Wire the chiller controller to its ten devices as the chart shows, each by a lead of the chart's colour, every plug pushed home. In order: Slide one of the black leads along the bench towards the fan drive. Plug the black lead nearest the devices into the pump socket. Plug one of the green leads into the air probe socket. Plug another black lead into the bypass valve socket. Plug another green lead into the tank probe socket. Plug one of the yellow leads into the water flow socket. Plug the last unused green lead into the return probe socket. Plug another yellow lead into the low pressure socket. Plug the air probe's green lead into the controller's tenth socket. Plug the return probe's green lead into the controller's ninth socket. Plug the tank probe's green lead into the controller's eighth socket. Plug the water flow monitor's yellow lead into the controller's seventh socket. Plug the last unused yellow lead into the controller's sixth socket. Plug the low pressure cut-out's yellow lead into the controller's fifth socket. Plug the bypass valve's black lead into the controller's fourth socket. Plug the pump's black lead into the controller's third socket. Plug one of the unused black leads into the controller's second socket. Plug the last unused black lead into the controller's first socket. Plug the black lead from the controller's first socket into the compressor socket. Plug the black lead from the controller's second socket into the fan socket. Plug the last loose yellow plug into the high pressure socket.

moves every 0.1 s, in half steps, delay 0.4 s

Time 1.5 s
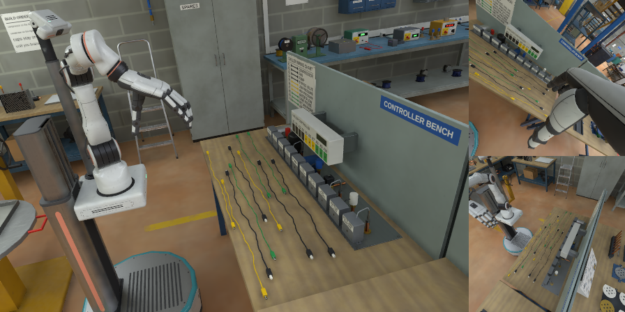C528 R436596482501600499598500522136t521485675i530648677m506649678r482650673l460647646e349561553

hold
Ri499500500m500497500
Ri497500500m500473498r500485502l500497502
Ri494500500m501438479r501441491l502469509
Ri493500499m502423446r502416458l509424494
Rm503445439r503430424l510414454
Rm502477457r501468434l507445436
Rr501494466l501486451
Rm500498491r501500492l500501478
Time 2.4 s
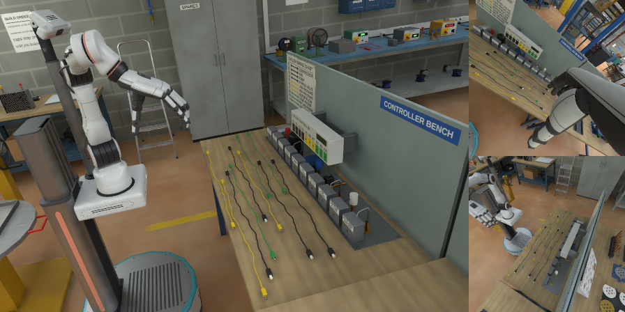C528 R436596482501600500598500522127t521485675i527648677m506617674r482626674l461638650e349561553

Rm500500493r501500497l501501492
R498500501m500500495l501501496 B505501500
Rl501501498 B517503500
B533506500
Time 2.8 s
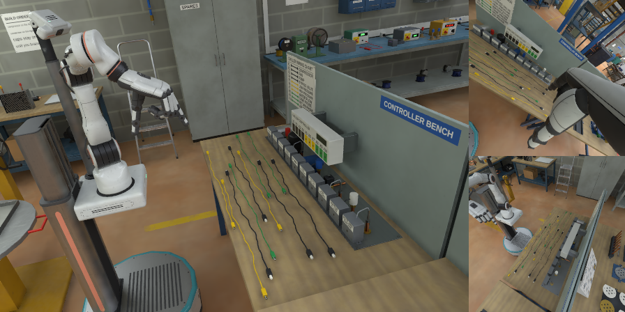C528 R436595482501600499598500522097t521484675i522643678m509562612r485556596l469555591e349561553

R510500505 B545508500
B551509500
B549508500
B540507500
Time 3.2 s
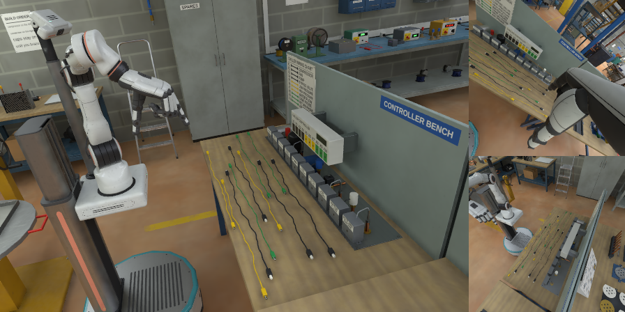C528 R439595484501600500598499522097t521484675i522643678m509562605r486557594l470556585e356561556

B525505500
hold
hold
hold
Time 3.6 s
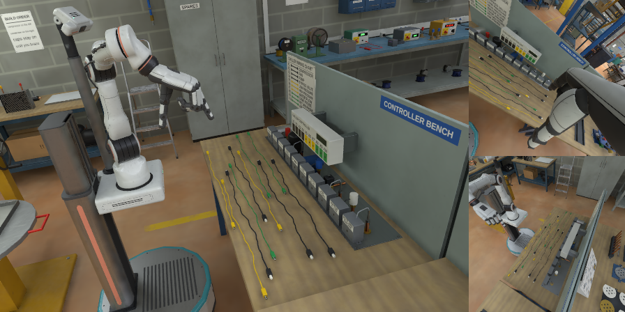C528 R461596493500600500598500522097t521484675i522643678m509562605r486557594l470556585e375561564

hold
hold
hold
hold
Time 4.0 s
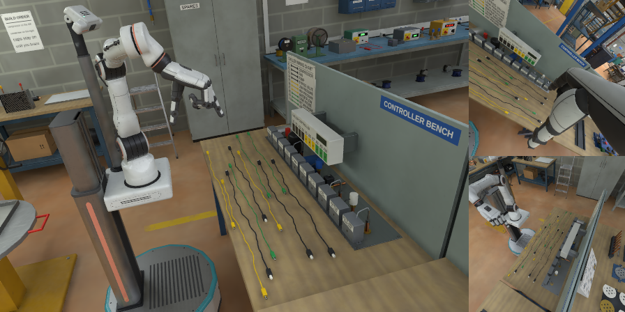C528 R463595494500600499598500522097t521484675i522643678m509562605r486557594l470556585e377561565

hold
R501500502
R505500506
R512502511500498497500
R522504516503496495500
R530508522503494495500
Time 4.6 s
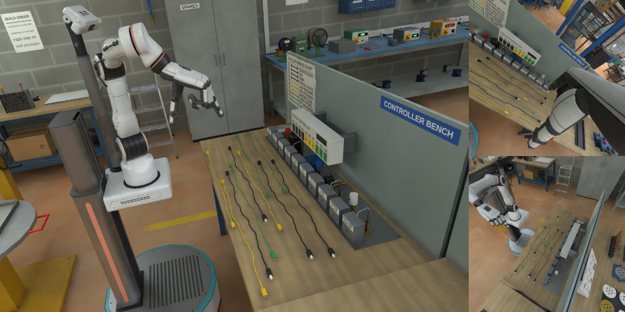C528 R464596494501600500598500522097t521484675i522643678m509562605r486557594l470556585e377561565

R538510528505494493500
R546510537505492490500
R551512543506492489500
R558512551509492486500
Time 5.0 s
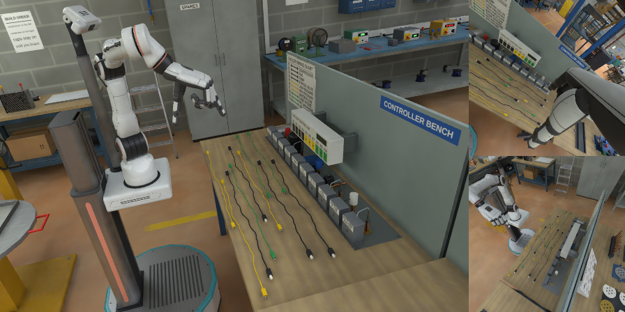C528 R467596496502600501597498523097t521484675i522643678m509562605r486557594l470556585e377561565

R561514558511492485500
R566514567510490484500
R570516577512492484500
R570514583517494483500
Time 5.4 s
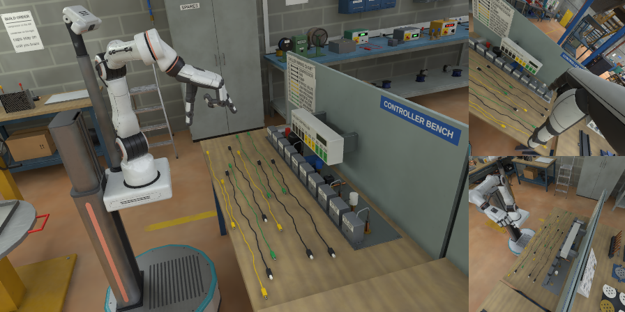C528 R478599505508599506595490529097t521484675i522643678m509562605r486557594l470556585e379561564

R570516590518494481500
R570516595520494483500
R567518604521496484500
R564518609522498486500
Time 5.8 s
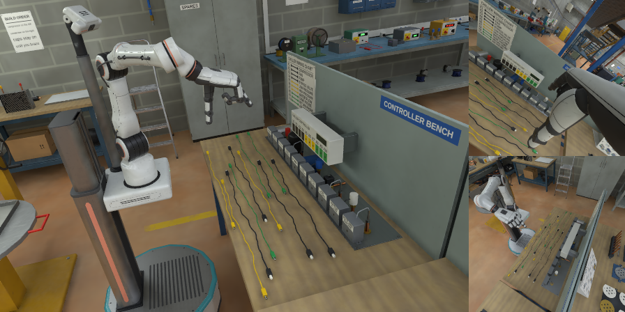C528 R494602520518597515591478534097t521484675i522643678m509562605r486557594l470556585e379561565

R559518613525500486500
R555522614526502488500
R547526618527506492500
R539530617529508496500
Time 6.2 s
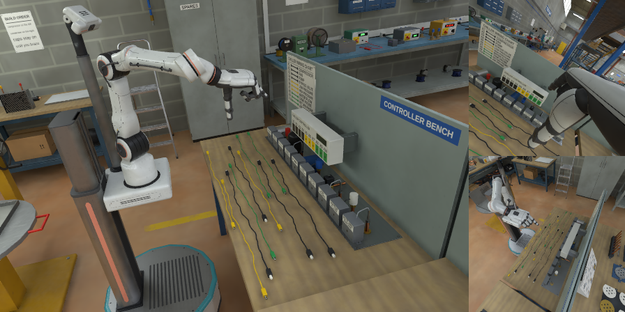C528 R510606542526592530587464534097t521484675i522643678m509562605r486557594l470556585e381561565

R532534618528508499500
R525540614528510502500
R516548613528512508500
R507556611526514512500
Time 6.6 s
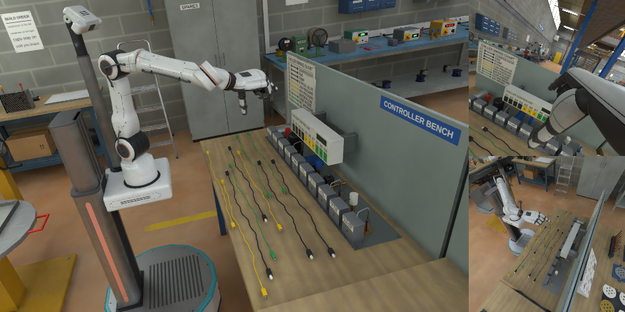C528 R522611568531583546585454525097t521484675i522643678m509562605r486557594l470556585e382561566

R497562606525514513500
R486570600523516517500
R481574588518518521500
R480570571511518519500
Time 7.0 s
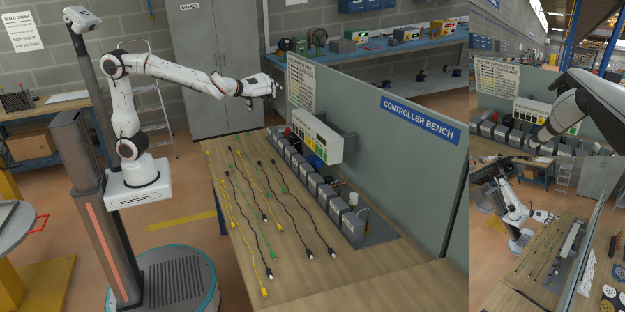C528 R528618591531575559588454511097t521484675i522643678m509562605r486557594l470556585e383561567

R483562547506518516500
R489552523501518510500
R497542503495518507500
R501534489491518508500
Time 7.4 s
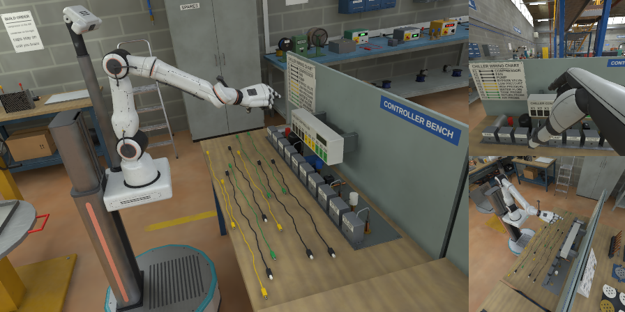C528 R526635615528568567595468493097t521484675i522643678m509562605r486557594l470556585e384561570

R503530482488518508500
R500530479488516508500
R497530479488514508500
R491530481488512511500
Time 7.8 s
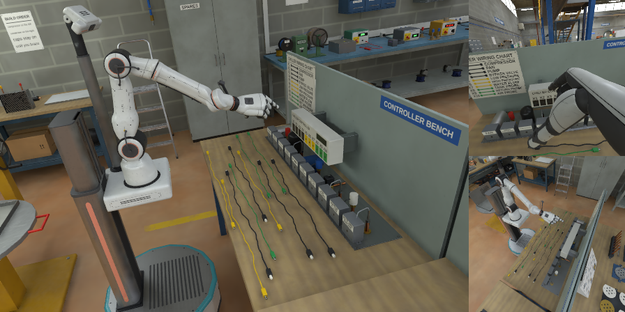C528 R525646619532571563595476480097t521484675i522643678m509562605r486557594l470556585e384561571

R487532485489510512500
R485530486489508512500
R482530489491508514500
R479528492492506512500
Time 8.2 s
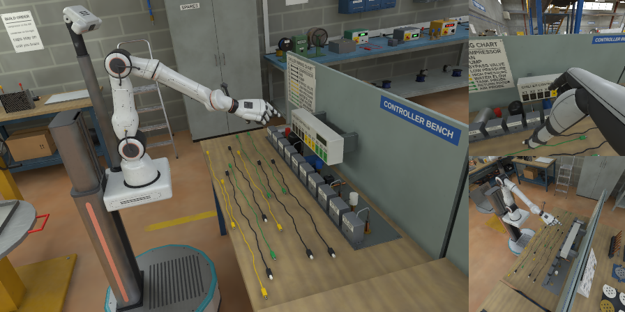C528 R525654615533578554593480471097t521484675i522643678m509562605r486557594l470556585e384561571

R478526496494504511500
R477524498495502512500
R479522500495502512500
R482520500496500511500
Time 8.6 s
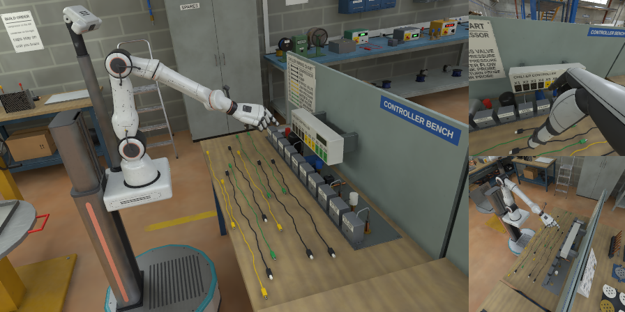C528 R521661612529584546593487466097t521484675i522643678m509562605r486557594l470556585e384561571

R483518502498500510500
R484514500497500508500
R487510501498500507500
R490506501500500506500
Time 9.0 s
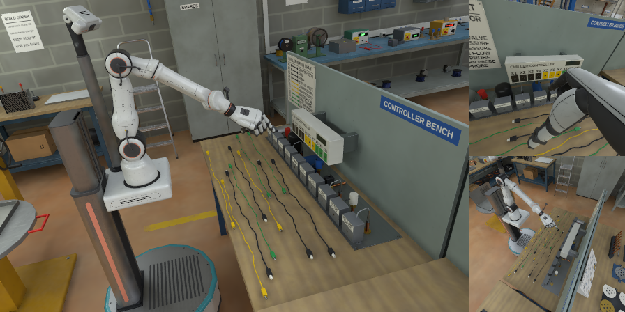C528 R517667611522588542593494464097t521484675i522643678m509562605r486557594l470556585e384561572

R493504501
hold
hold
hold
